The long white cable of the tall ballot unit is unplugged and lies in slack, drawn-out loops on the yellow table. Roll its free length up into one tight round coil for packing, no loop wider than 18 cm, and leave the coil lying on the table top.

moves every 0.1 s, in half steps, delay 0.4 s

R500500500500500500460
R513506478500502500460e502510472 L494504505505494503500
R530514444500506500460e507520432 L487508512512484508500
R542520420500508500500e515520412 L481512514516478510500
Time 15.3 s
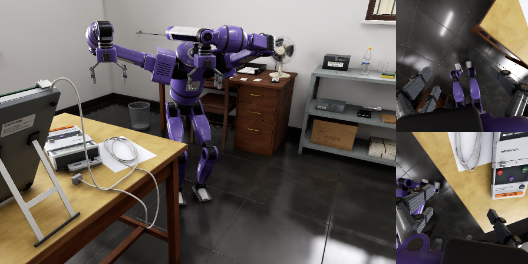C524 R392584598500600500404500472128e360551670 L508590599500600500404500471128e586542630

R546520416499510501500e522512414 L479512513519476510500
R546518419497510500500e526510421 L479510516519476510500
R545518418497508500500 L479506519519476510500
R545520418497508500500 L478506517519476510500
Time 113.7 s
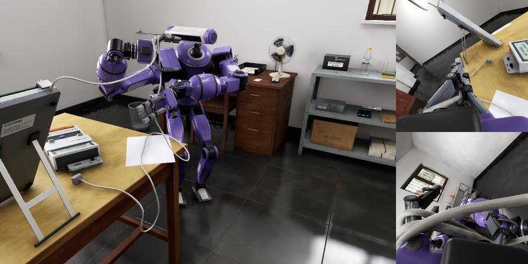C524 R478546563598511519495596472107e389595607 L447595514448518417424533555000e551583610

R446576526504488531500 L500490476484508476500
R442578522504492531500 L501492480487508477500
R437578519504496534500 L504488483490506477500
R431576516501498534500 L501484489490504477500
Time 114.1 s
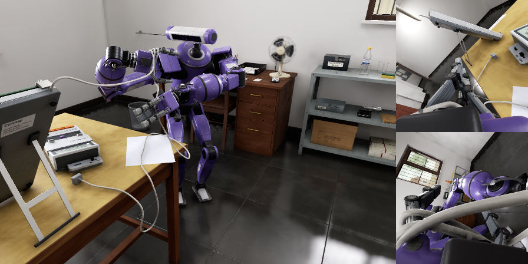C524 R471561570590525535483595475106e387596610 L447595506441516421438553557000e547578610

R429572510498500534500 L496482501490502477500
R426570504497504532500 L489484512490500477500
R425566500494504532500e466460540 L490480516491496478500
R424562495491506532500e465438545 L490478522493492480500
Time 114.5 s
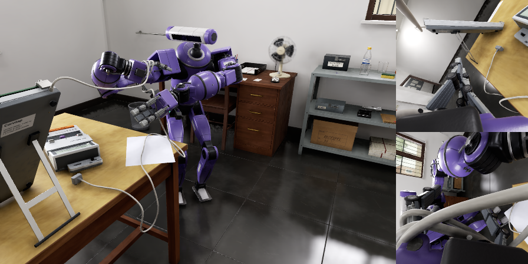C524 R458578574579544542465590473106e382594615 L447593502442517421451571551000e543573610

R423554491490508531500e467432548 L491476529491490481500e482442510
R424548490488510529500e476458537 L492478534493488483500
R424542484487512528500e481484533 L491476538494486484500
R426538480484514525500e482492532 L492478542495486486500e488470508
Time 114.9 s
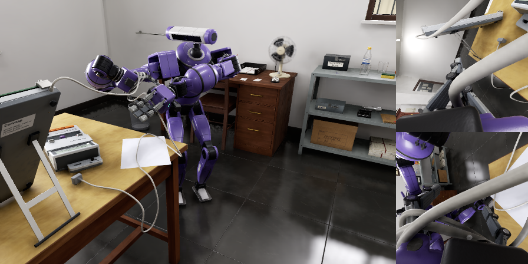C524 R442594575567562540445578471107e374589623 L445589504445520418464582544000e540563611

R429528477483516523500e484502530 L493472546495484488500e483452517
R435522475482518522500 L498476549496482493500e473444521
R438514472481520517500e489536518 L494470553496482496500e479456519
R441510469479520513500 L495480558499482496500e490486506
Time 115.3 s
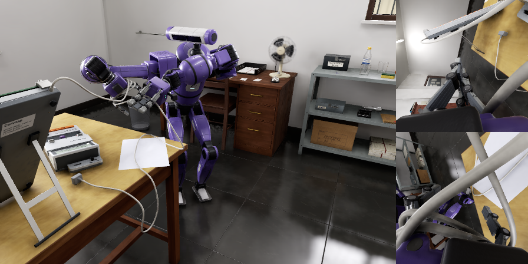C524 R426605572555578530428562470106e369580632 L443585511456521413472589536000e536551614

R450500464478520511500 L496478559500480497500e496506498
R457492463478522509500 L498476561501480501500e489504499
R463482464477522504500 L497480564501478504500e481500503
R468474461476522500500 L496480562501478507500e479508500
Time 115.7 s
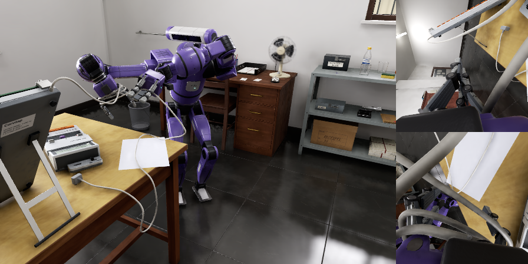C524 R411609567545589512416546471106e366583637 L441579522470519407473592528000e532542617

R476470460476520497500 L497486564501478510500
R485462459476520494500 L500488561501478513500
R494454460475520490500 L500490561502480514500
R501446462475518487500 L500494561503480516500
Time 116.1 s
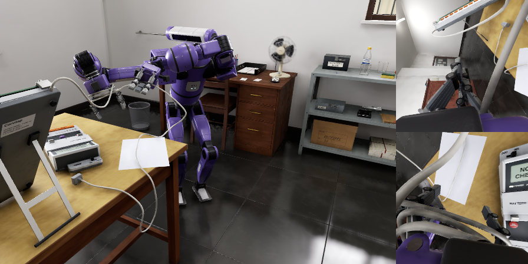C524 R401607559539592490409536478106e364587640 L440574536486519403469592523000e528542617

R508442461477516486500 L502498557503480519500e477512501
R518436463477514483500 L501500552503482521500
R528432465479512479500 L501504547501482523500
R533428468479512479500 L502506541501482523500
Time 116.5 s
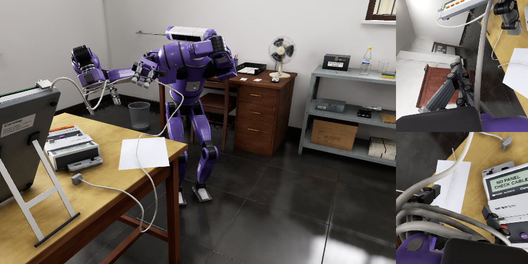C524 R398599550539586468408536484106e364591641 L440572549501519402457589517000e522543618

R540426470480510478500 L502510536503484524500
R546424473480506475500 L504512529503486527500
R554424476482502473500 L503514521504488529500
R558422481483500472500 L503516516502488530500e496518496
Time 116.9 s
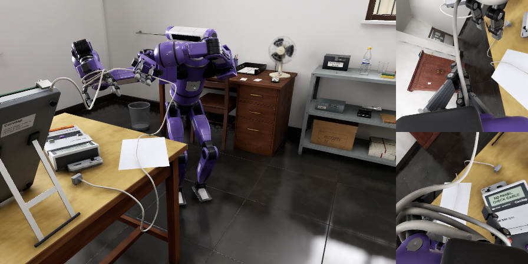C524 R401586542545574450411545487106e365592639 L440572561512522403442580511000e516546619

R563422484486498472500 L504518510501490528500
R567424489488496471500 L503520503501494528500
R570428492488494471500 L503520495501498528500
R573432495490490471500 L504520486503500527500
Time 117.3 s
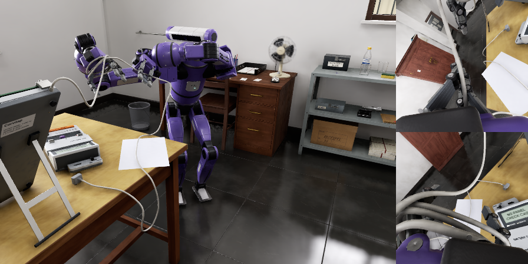C524 R411569536554557438420558484106e367591636 L441574568518527405426567505000e514550618

R575436500492488473500 L506520479503502527500
R576438505492486473500 L506522473501504526500
R577444509496482474500 L503522468500506524500
R576450513497480476500e513486481 L504522462500510524500e543526486
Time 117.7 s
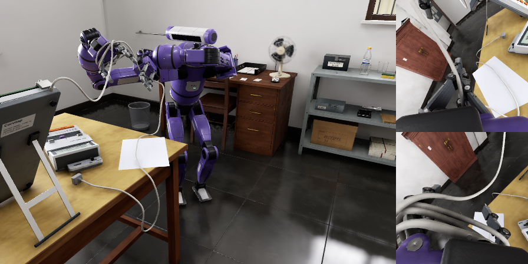C524 R426553534565538435434572476106e369588632 L442578569516532407413548502000e515555616

R573456516499478477500 L505522458499514523500
R572462521500476479500 L506520455497516518500
R569470524503476479500 L505522448498516515500e552546489
R565480525504474483500 L503520444496518514500
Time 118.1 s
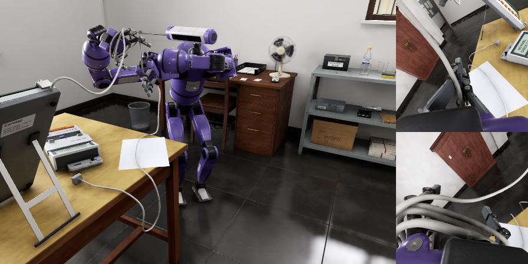C524 R443539534578521441453582467106e372585627 L443583563507535407405530504000e522562613

R561486529505472488500 L506520441494522511500
R553490530506474489500 L508516445494522508500
R531496520505484493500 L505510466496514504500
hold
